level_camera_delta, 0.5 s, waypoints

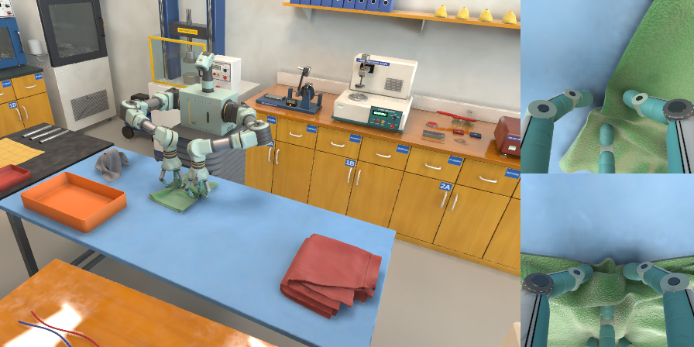R -367 921 1471, 5 100 -4, 86 -2 50, 44, tips 0 -28 147, 26 15 147, -28 16 146. L -236 921 1395, -2 100 1, -87 -1 -50, 44, tips 0 30 147, 24 -14 147, -28 -17 146. Base. Camera 940, 3 50 87, 100 -5 0

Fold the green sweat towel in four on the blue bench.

R504503498501500499483t500509500i492495500m507496500 L496503503500500499483t500491500i492505500m506504500 B500500500
